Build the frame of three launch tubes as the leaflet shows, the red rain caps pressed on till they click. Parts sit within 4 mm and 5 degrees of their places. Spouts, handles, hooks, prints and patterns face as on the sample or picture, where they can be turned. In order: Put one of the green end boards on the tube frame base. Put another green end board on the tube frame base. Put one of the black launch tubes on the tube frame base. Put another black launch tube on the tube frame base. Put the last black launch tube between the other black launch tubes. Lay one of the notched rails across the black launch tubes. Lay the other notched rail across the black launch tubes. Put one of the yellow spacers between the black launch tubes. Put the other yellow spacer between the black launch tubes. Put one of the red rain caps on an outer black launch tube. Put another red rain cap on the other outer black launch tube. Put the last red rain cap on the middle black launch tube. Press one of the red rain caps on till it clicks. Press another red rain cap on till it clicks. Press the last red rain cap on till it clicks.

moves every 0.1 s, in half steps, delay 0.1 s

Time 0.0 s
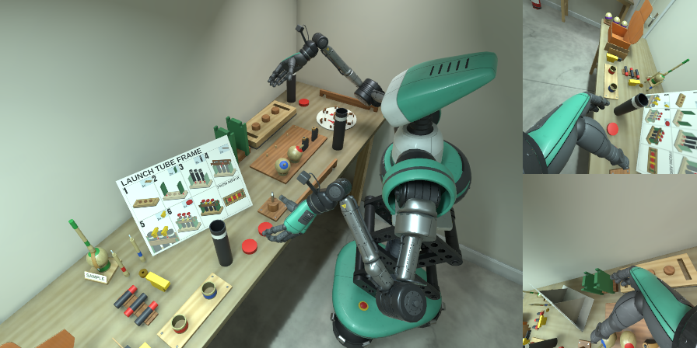C544 R507681573453542423434541563096t515488623i521606624m504606625r487607622l472604602e605713590 L497703412441554559542458581096t515512623i521394624m504394625r487393622l472396602e576722353

hold
R502496500 L500496500
R502486500e513476506 L502486500e495498507
R502472500e521456507 L502474500e494494513
R504458501500500502500e523442507 L502460500500500502500e496482515
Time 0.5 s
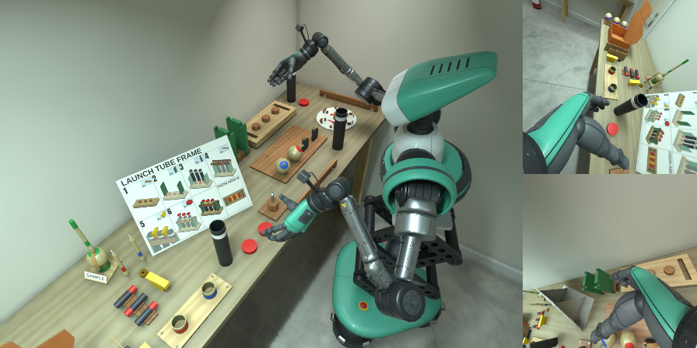C544 R507679573453543423434541563096t515488623i521606624m504606625r487607622l472604602e606712590 L497701412441554559542458581096t515512623i521394624m504394625r487393622l472396602e575722354

R504452499e519440503 L504454499e496470513
R502446500e512436502 L502446500e491462511
R500446500e508438499 L500446500e491458509
R498454500e508444499 L498452500e495462509
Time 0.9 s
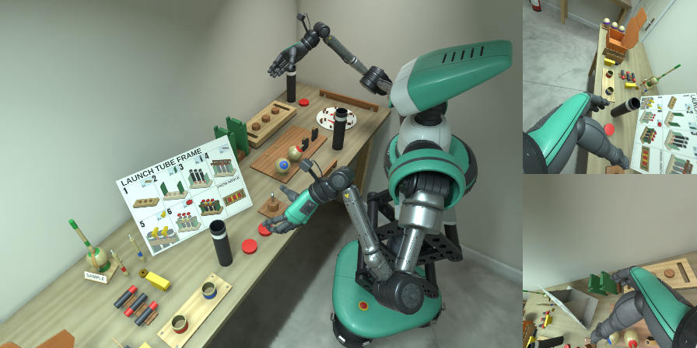C544 R508668572453542422433541563096t515488623i521606624m504606625r487607622l472604602e609699591 L497691411440554559542459581096t515512623i521394624m504394625r487393622l472396602e573716356

R500458500e508448499 L500458500e499464508
R500460500e510452499 L500462500e501468508
R500462500e508454499 L500462500e501468510
R500460500e508452497 L500460500e499466510
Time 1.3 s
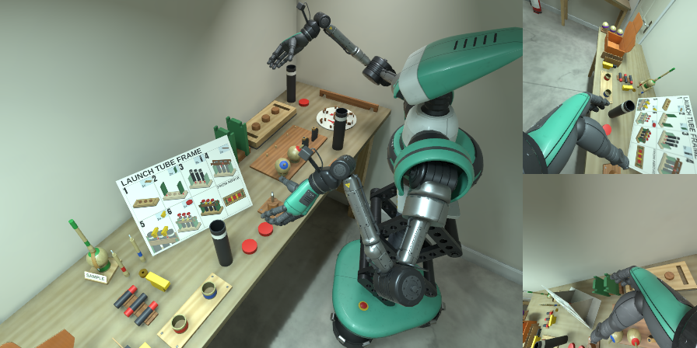C544 R508660572453542423434541563096t515488623i521606624m504606625r487607622l472604602e611688591 L497682411440554559542459581096t515512623i521394624m504394625r487393622l472396602e573708358

R500458500e506450497 L500456500e499464510
R500456500e506450497 L500456500e499464510
R498456500e506450497 L500456500e499462510
R498458500e506450499 L500458502e499464510
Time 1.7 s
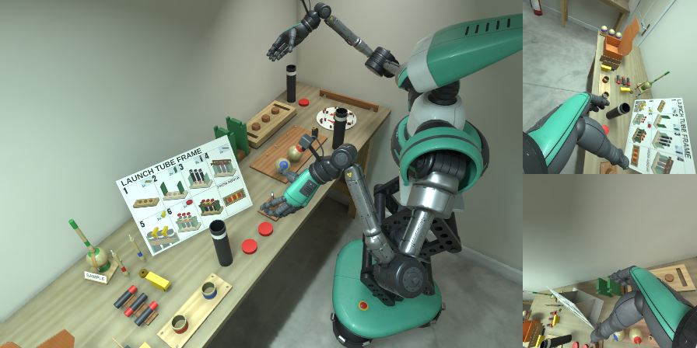C544 R508651573453542423433541563096t515488623i521606624m504606625r487607622l472604602e612678590 L497673411440554559542459581096t515512623i521394624m504394625r487393622l472396602e573701360

R500458500e506450499 L498458500e498466512
R500460500e506452499 L498460500e498468512
R500460500e504452499 L500460500e498468512
R498462500e504454499 L500460500e498468512
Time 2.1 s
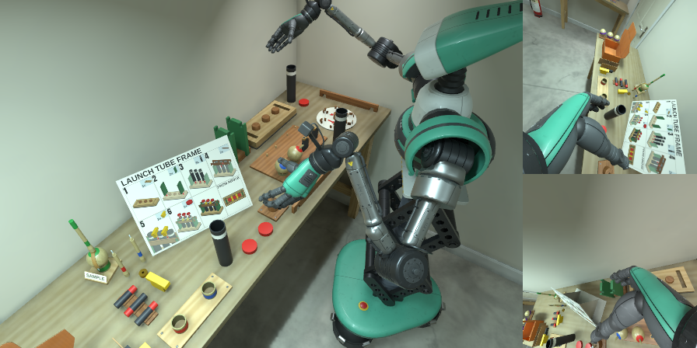C544 R507641572453542422433541562096t515488623i521606624m504606625r487607622l472604602e613665590 L497663412440554559542459581096t515512623i521394624m504394625r487393622l472396602e572692363

R500460502e504454499 L500460500e496470515
R500462500e504454499 L500462500500500498500e497474519
R500466500e508454501 L500466500e499476520
R498474500e510458503 L500474500e505482522
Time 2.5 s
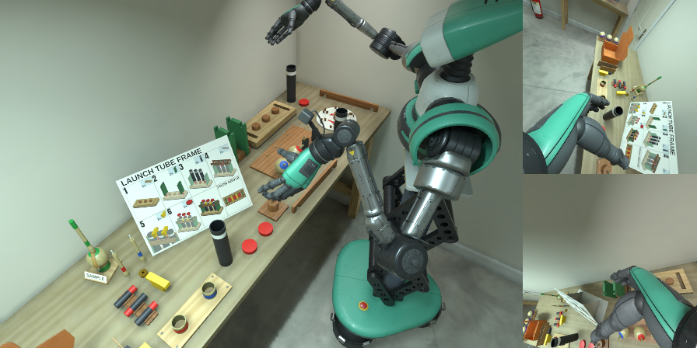C544 R507634573453542422434541563096t515488623i521606624m504606625r487607622l472604602e614658590 L497656411440554559542458581096t515512623i521394624m504394625r487393622l472396602e571688365

R500486502500500498500e508472503 L500486500e501496522
Le497506519
L500500502
hold
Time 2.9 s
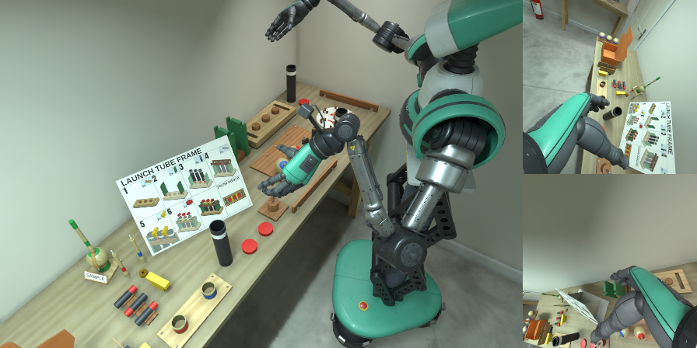C544 R507632573453542422434541562096t515488623i521606624m504606625r487607622l472604602e616652590 L497654412441555559542458581096t515512623i521394624m504394625r487393622l472396602e572686370

hold
hold
B501501501
B507504506
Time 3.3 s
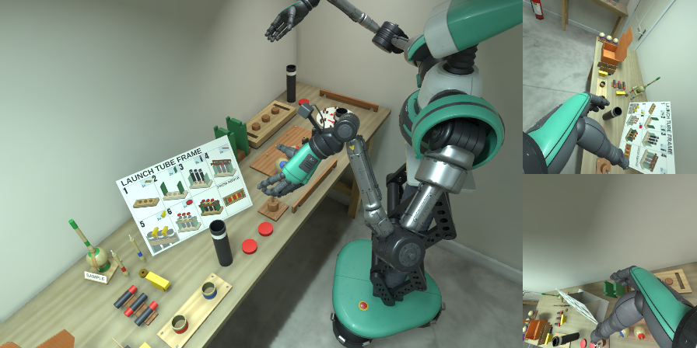C544 R507632573453542422434542562096t515488623i521606624m504606625r487607622l472604602e615652590 L497653412440555559542458581096t515512623i521394624m504394625r487393622l472396602e571686370

B516510513
B525515521
B531519526
B535521529
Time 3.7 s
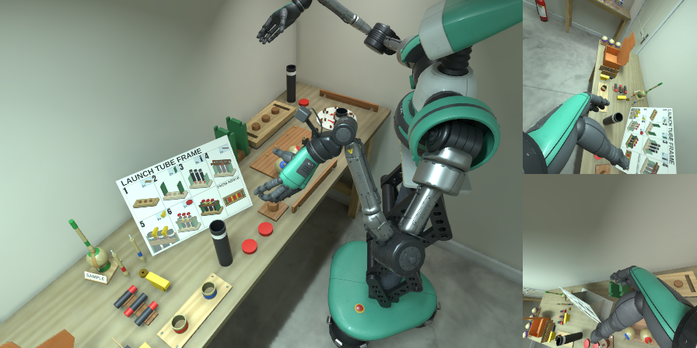C544 R496631566456542420431541560096t515488623i521606624m504606625r487607622l472604602e605652588 L493653404438554556538459583096t515512623i521394624m504394625r487393622l472396602e568686366

R491500495 B535522529
B531520526
B525516521
B516510514
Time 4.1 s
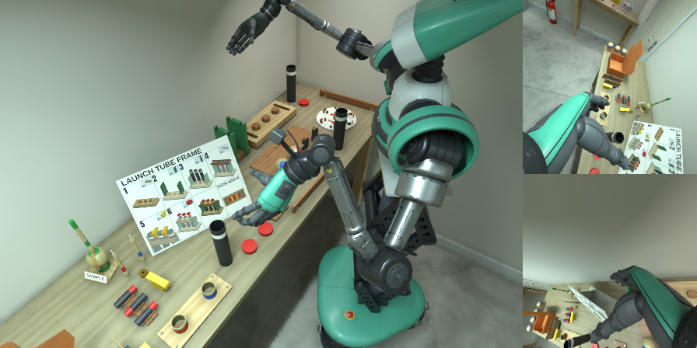C544 R470632549463543417427542554096t515488623i521606624m504606625r487607622l472604602e579652580 L480654388434555551532458585096t515512623i521394624m504394625r487393622l472396602e561686357

B507504507
hold
hold
hold
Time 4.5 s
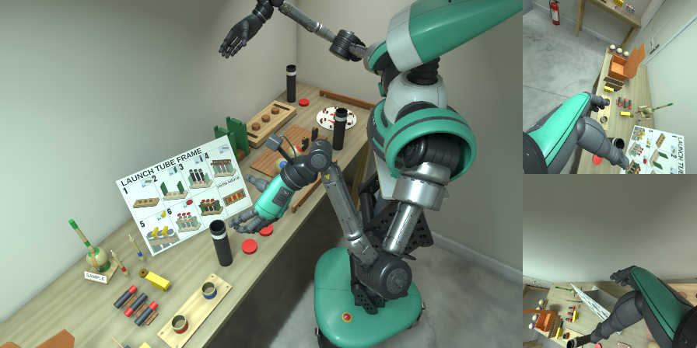C544 R467631546465542417426541553096t515488623i521606624m504606625r487607622l472604602e572652578 L480653385433554550530458586096t515512623i521394624m504394625r487393622l472396602e559686354

hold
hold
hold
hold
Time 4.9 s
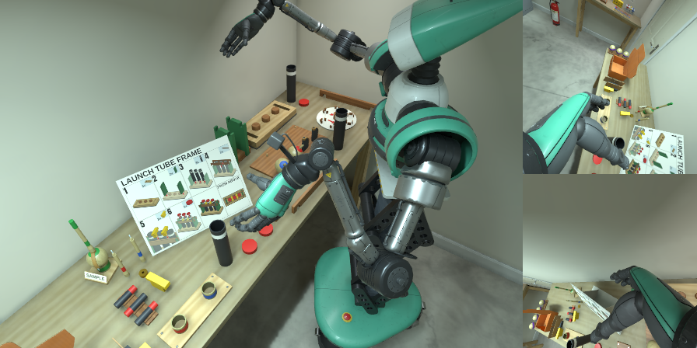C544 R467631545465543417426541553096t515488623i521606624m504606625r487607622l472604602e572652578 L479653385433555550530458586096t515512623i521394624m504394625r487393622l472396602e559686354

hold
hold
hold
hold
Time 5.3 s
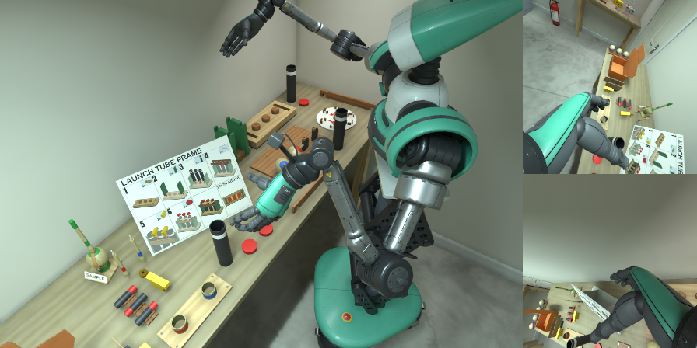C544 R467631546465542417426541553096t515488623i521606624m504606625r487607622l472604602e572652578 L479653385433554550530458586096t515512623i521394624m504394625r487393622l472396602e559686354

Ri501500500r500492501l500499501
Ri502500500m501500500r500462496l502480507
Rm502500500r502437471l505448498
Ri502500500m502500500r502448450l507438471
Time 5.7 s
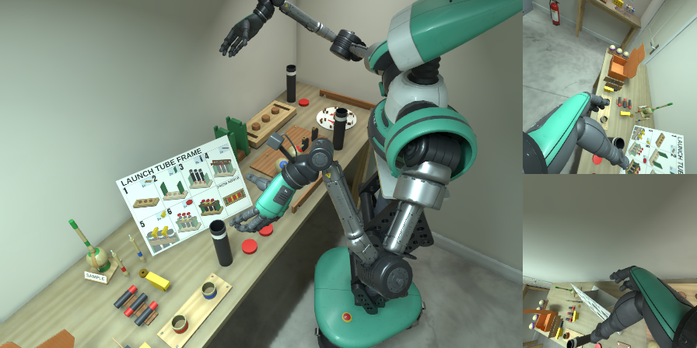C544 R467631546465542417426541553096t515488623i523605624m505606625r487579621l473591608e572652578 L479653385433555550530458586096t515512623i521394624m504394625r487393622l472396602e559686354

Rr502475452l505460452
Rr501496474l502487463
Rl500501483
hold
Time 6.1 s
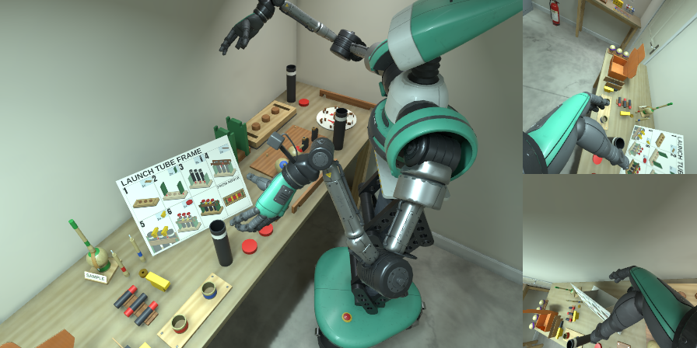C544 R467631546465542417426541553096t515488623i524605624m506606625r490540568l479538563e572652578 L479653385433555550530458586096t515512623i521394624m504394625r487393622l472396602e559686354

R500502500498502498500t500505501i500492501m500494500r500500498l500501498
R500508500492506497500t500511501i500486501m500489500
R500516500485512494500t500511501i500486500m500488500
R498522500479518493500t500513500i500489500m500488500
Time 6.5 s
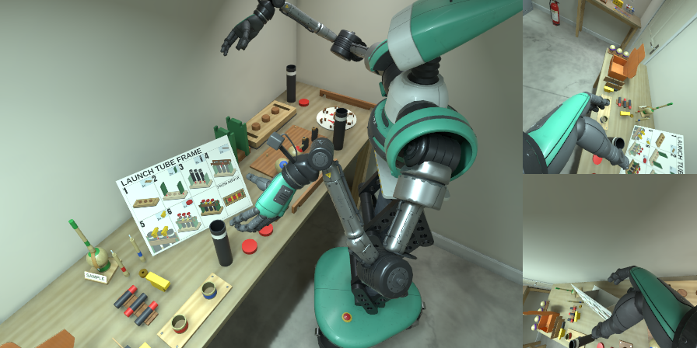C544 R467632545463540416428544553085t515496624i524594626m506598625r490540566l478539560e572652578 L479653385433555550530458586096t515512623i521394624m504394625r487393622l472396602e559686354

R496528501475522491500t500512500i500488500m500488500
R496532499472524490500t500512500i500487500m500488500
R496532499472524488500t500513500i500488500m500488500
R496530499470524488500t500511500i500495500m500488500
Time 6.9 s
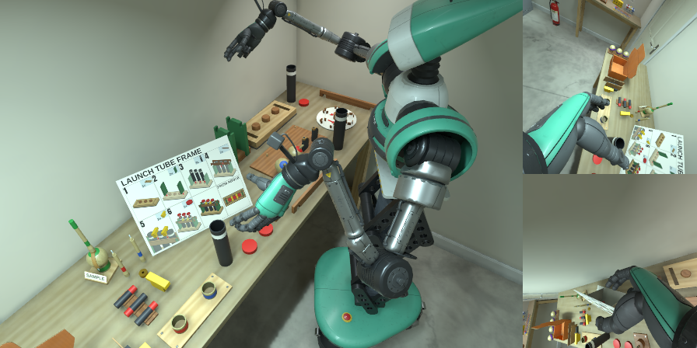C544 R466638545452527417440559554055t515510624i524578625m506583625r490540566l478539560e576655579 L479653385433555550530458586096t515512623i521394624m504394625r487393622l472396602e559686354

R495530497470524488500t500509500i500495500m500495500
R495532497470526488500t500502500m500495500
R495532497470526488500t500503500
R495532497470524490500t500504499i500498499m500497499l501500499
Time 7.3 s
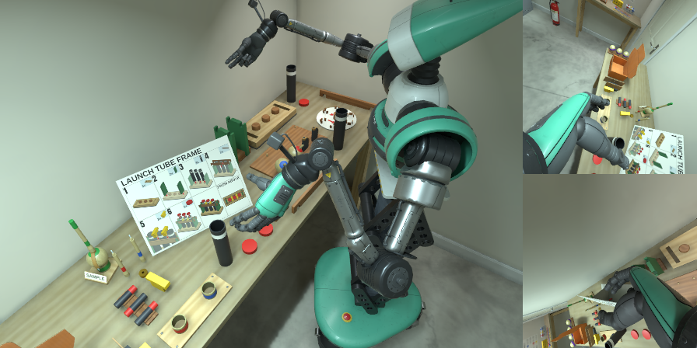C544 R464644545439514422454574549038t515520624i524572625m506574625r490540566l478539560e580657580 L479653385433555550530458586096t515512623i521394624m504394625r487393622l472396602e559686354

R495532497470524490500t501515497i499492499m500492498r500501498l501500498
R495530497470524488500t500502500i500499500m500499500r500501500l501500500
R495530497470526488500t500497501i500503501m500502501r500500501
R495530497470526488500l500500501
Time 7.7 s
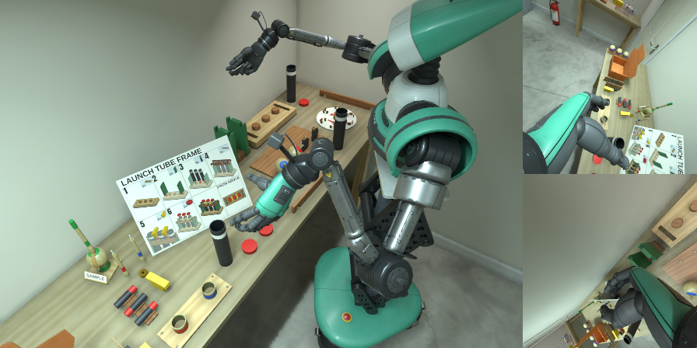C544 R463650545427503432468587538026t516527623i524568625m506569625r490541565l479539559e583658581 L479653385433555550530458586096t515512623i521394624m504394625r487393622l472396602e559686354

R495530495470524490500i500502500
R495530495470524490500
R495530495470524488500t500499500
R495528495470526488500
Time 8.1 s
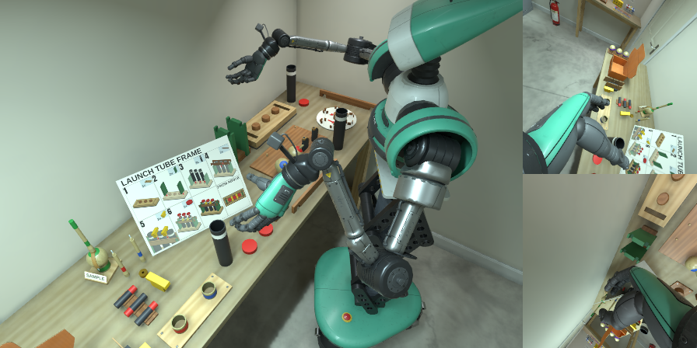C544 R461656544416495446480595523034t515523624i524571625m506572625r490540566l479539560e585660581 L479653385433555550530458586096t515512623i521394624m504394625r487393622l472396602e559686354

R495530495470526488500
R495530495470524490500
R493528495470524490500
R493528495470524488500
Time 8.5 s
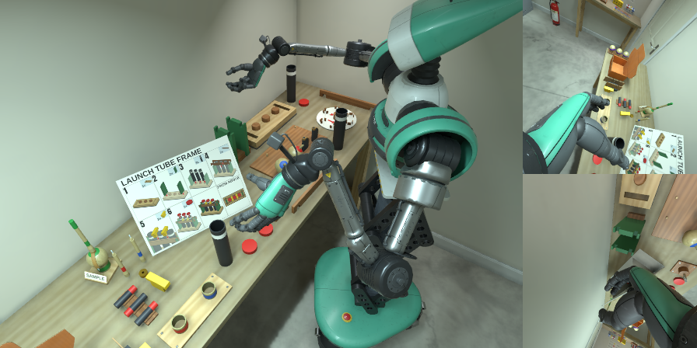C544 R460662544407492463490599504035t515522624i524571625m506572625r490540566l479539560e584663580 L479653385433555550530458586096t515512623i521394624m504394625r487393622l472396602e559686354

R493528493470524488500
R493528493470524488500
R493528495470526490500
R493528495470526490500
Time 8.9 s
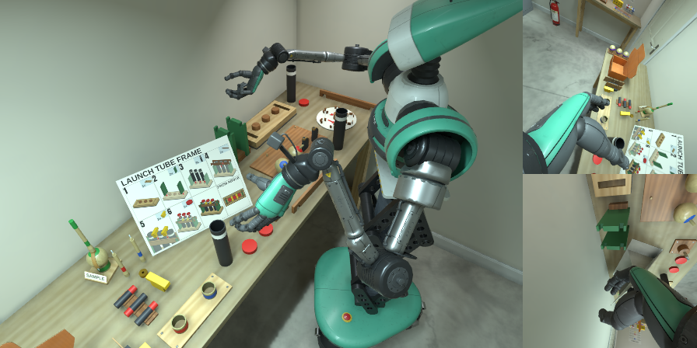C544 R458668543402494481497599483035t515522624i524571625m506572625r490540566l479539560e583667578 L479653385433555550530458586096t515512623i521394624m504394625r487393622l472396602e559686354

R495528493470524488500
R493526495470524488500
R493526495470524488500
R493526495470526490500
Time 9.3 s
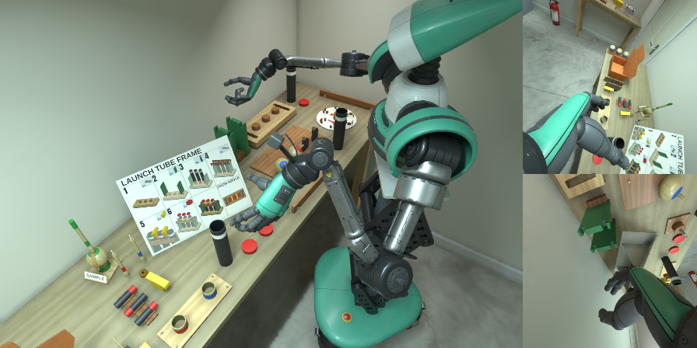C544 R456674543400500500500593463035t515522624i524571625m506572625r490540566l479539560e580671575 L479653385433555550530458586096t515512623i521394624m504394625r487393622l472396602e559686354

R493526495470526490500
R493526495468524490500
R491524495468524488500
R491526495470524488500
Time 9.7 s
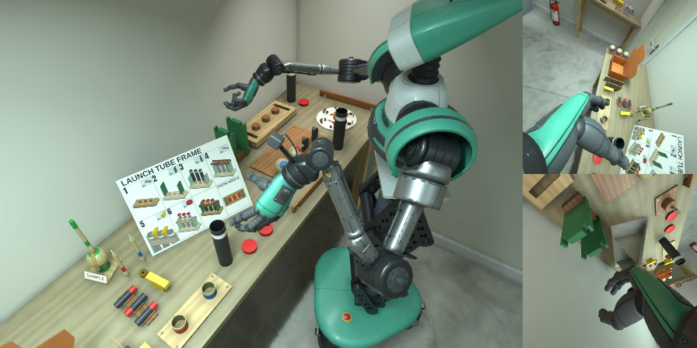C544 R455680543402509516498582443035t515522624i524572625m506572625r490540566l479539560e578676571 L479653385433555550530458586096t515512623i521394624m504394625r487393622l472396602e559686354

R491524495470524490500
R494526497470524490500
R494524497470524488500
R494524497470524488500
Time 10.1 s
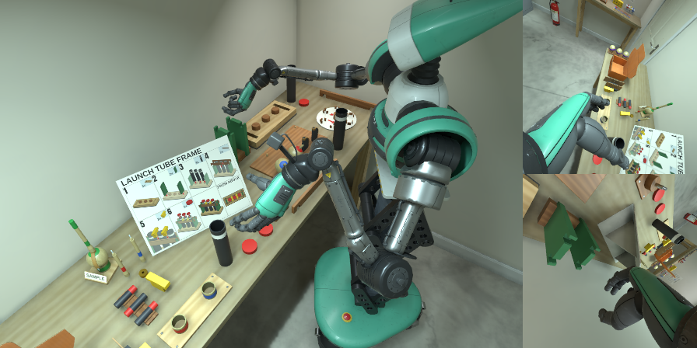C544 R453686543407521530492568427035t515522624i524571625m506572625r490540566l479539560e574680567 L479653385433555550530458586096t515512623i521394624m504394625r487393622l472396602e559686354

R492524497470524490500
R492524497470524490500
R492524497470524488500
R492524497470524488500
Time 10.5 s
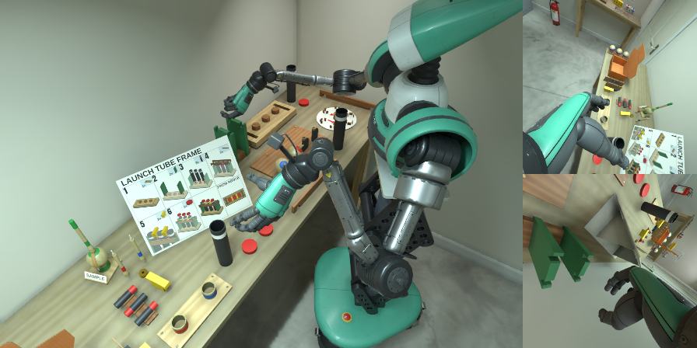C544 R452691543415536539484552416035t515522624i524571625m506572625r490540566l479539560e572684562 L479653385433555550530458586096t515512623i521394624m504394625r487393622l472396602e559686354

R492524497470526490500
R492524499470524490500
R492524499470524488500
R492524499470524488500
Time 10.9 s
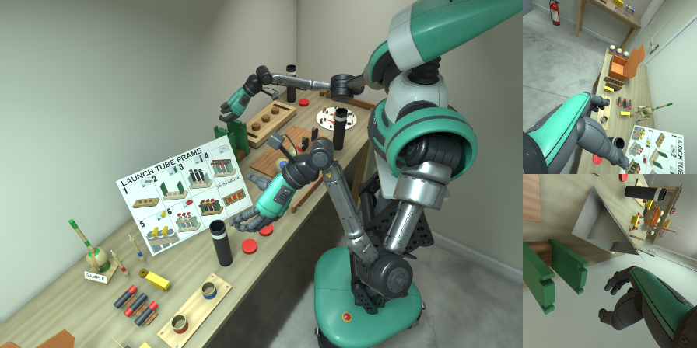C544 R450697542426551543472534410035t515522624i524571625m506572625r490540566l479539560e569687558 L479653385433555550530458586096t515512623i521394624m504394625r487393622l472396602e559686354

R492524499470524490500
R490524501470524490500
R490526501470524488500
R492524501470524488500
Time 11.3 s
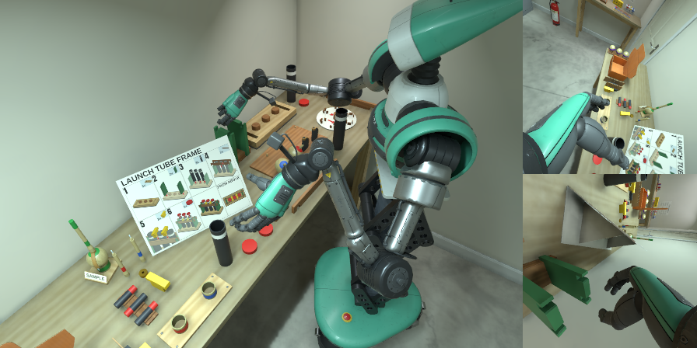C544 R449703542438566542458518411035t515522624i524571625m506572625r490540566l479539560e566689553 L479653385433555550530458586096t515512623i521394624m504394625r487393622l472396602e559686354

R492524501470524490500
R492524499472522490500
R494520501477520491500
R496516501483514492500
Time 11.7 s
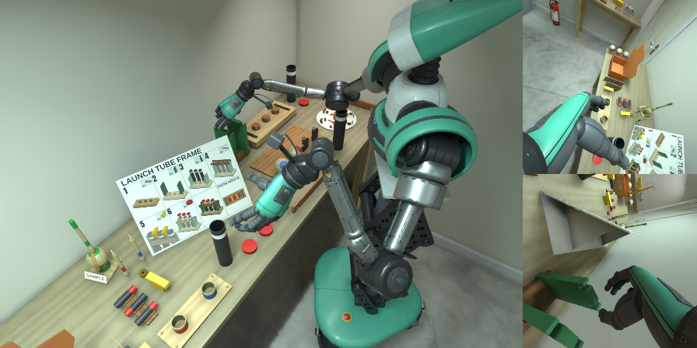C544 R447709542450579536445503417035t515522624i524572625m506572625r490540566l479539560e563690549 L479653385433555550530458586096t515512623i521394624m504394625r487393622l472396602e559686354

R498512502489510495500
R498504500
hold
hold
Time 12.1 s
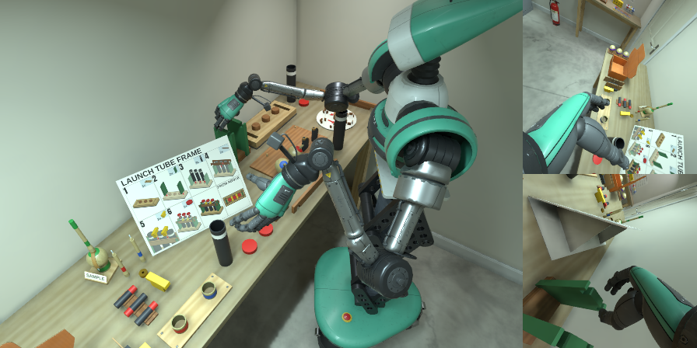C544 R447711542454583533440499420035t515522624i524571625m506572625r490540566l479539560e562691547 L479653385433555550530458586096t515512623i521394624m504394625r487393622l472396602e559686354

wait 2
R498504500
R496512501
R496520501
R496524501
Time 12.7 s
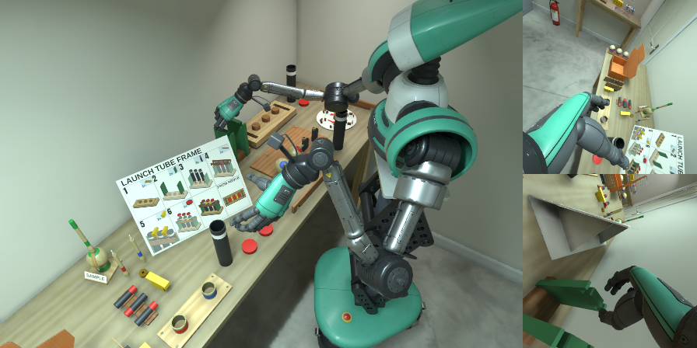C544 R447712542454583533440499420035t515522624i524571625m506572625r490540566l479539560e562691547 L479653385433554550530458586096t515512623i521394624m504394625r487393622l472396602e559686354

R496530501
R498532500
R500530498
R500528498502500500500t500503500i500498500m500497500
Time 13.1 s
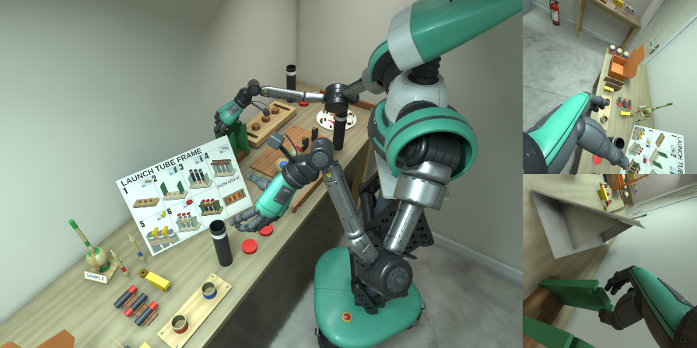C544 R446718543454583533440499420035t515522624i524572625m506572625r490540566l479539560e562692546 L479653385433555550530458586096t515512623i521394624m504394625r487393622l472396602e559686354

R500520500t500505500i500496500m500495500
R500514500i500496500m500495500
R500508500t500504500i500496500m500495500
Rt500504500i500496500m500495500
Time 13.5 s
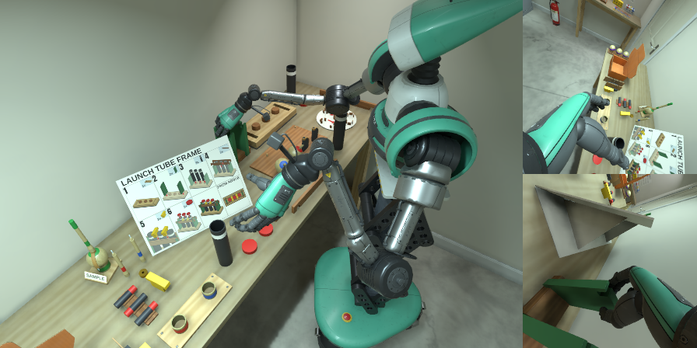C544 R446722543455582534440500420027t515526624i524568625m506568625r490540566l479539560e562692545 L479653385433555550530458586096t515512623i521394624m504394625r487393622l472396602e559686354

Rt500504500i500496500m500495500
Rt500504500i500496500m500495500
Rt500504500i500496500m500495500
R500498500t499499500i500495500m500499500
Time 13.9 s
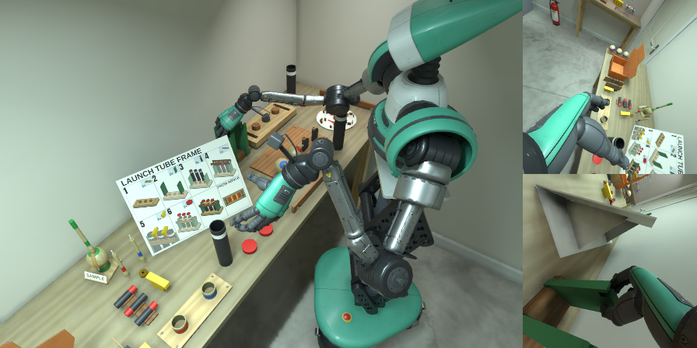C544 R446723542455582534440500420017t516530624i524563625m506562626r490540566l479539560e563693545 L479653385433555550530458586096t515512623i521394624m504394625r487393622l472396602e559686354

R500492500i500495500
R500484502t500504499i500499500m500497499
R500472502t501511497i499499499m500495498r500500498l500500498
R500460500t501514496i499498498m500494497r500500497
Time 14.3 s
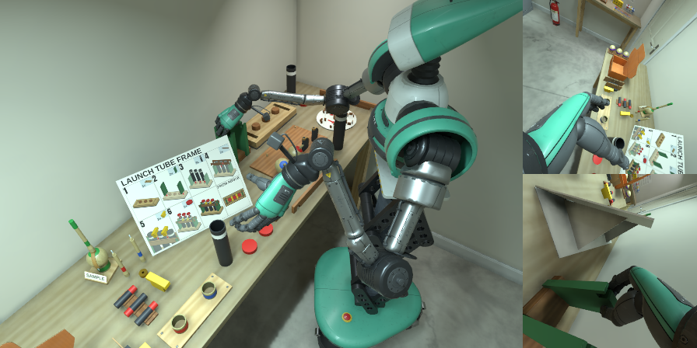C544 R446722542455582534440500420016t515529625i524560626m506561626r490540566l479539560e562692545 L479653385433555550530458586096t515512623i521394624m504394625r487393622l472396602e559686354

R500444500i499496498m500494497r500500497l501500497
R502428502i499495498m500493497r500500497
R505412507r500500497l501501497
R506400513r500500497e479474511
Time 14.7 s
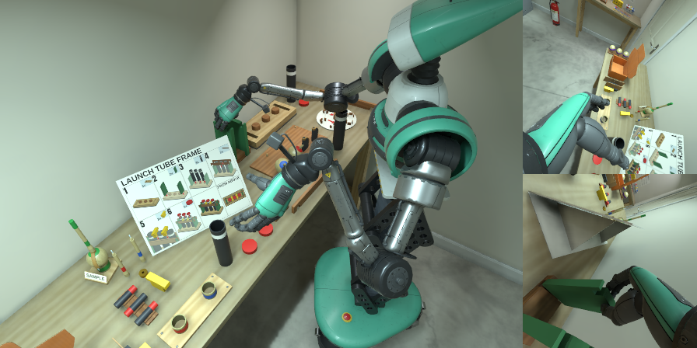C544 R446709543455582534440500420014t516532624i523561625m507560625r490540562l479539557e560689548 L479653385433555550530458586096t515512623i521394624m504394625r487393622l472396602e559686354

R509392521t500511497r500500497l500500498
R512392527r500501497l500500498
R518396540
R525404549r500501498l500501498
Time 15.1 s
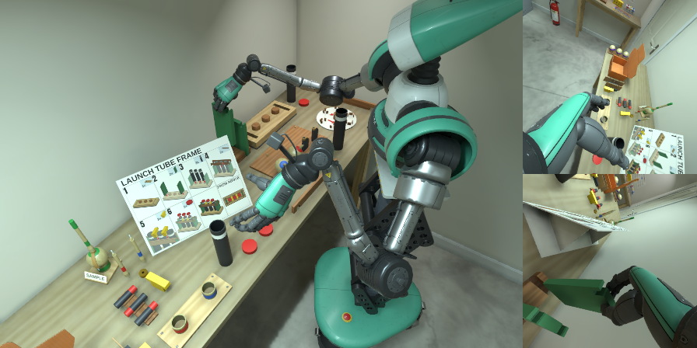C544 R448690547454582534440500420014t516532624i523561625m507560625r490540559l479540554e557684551 L479653385433555550530458586096t515512623i521394624m504394625r487393622l472396602e559686354

R535426562
R544450571
R549488578498500498500r499501499l500501499
R549520578
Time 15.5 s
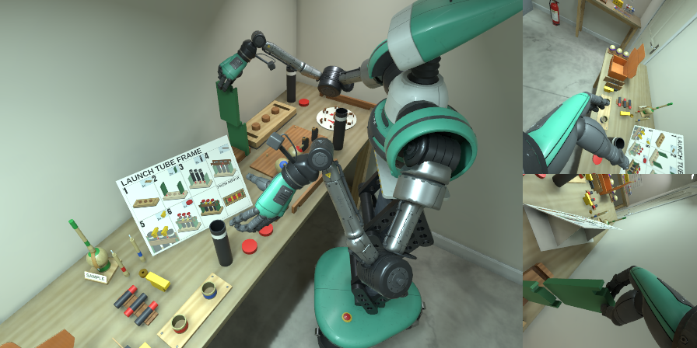C544 R455675559454582534440500420014t516532624i523561625m507560625r490541557l479541552e559678558 L479653385433554550530458586096t515512623i521394624m504394625r487393622l472396602e559686354

R545552572
R539574563502502500500r500502499l500500499e552534511
R531592550
R523600537
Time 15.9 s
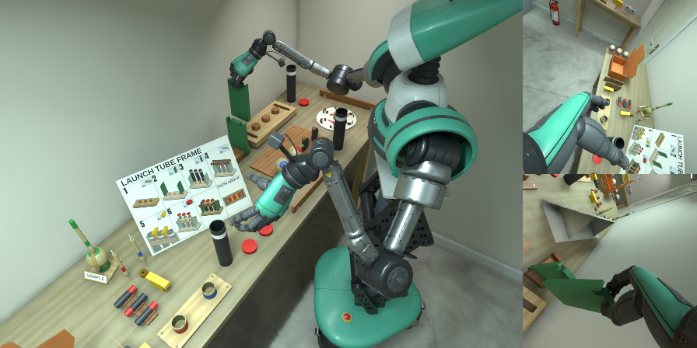C544 R464684574455583534440500420014t516532624i523561625m507560625r490542556l478542551e569682563 L479653385433554550530458586096t515512623i521394624m504394625r487393622l472396602e559686354

R518598528
R513592520
R508576511
R505554505
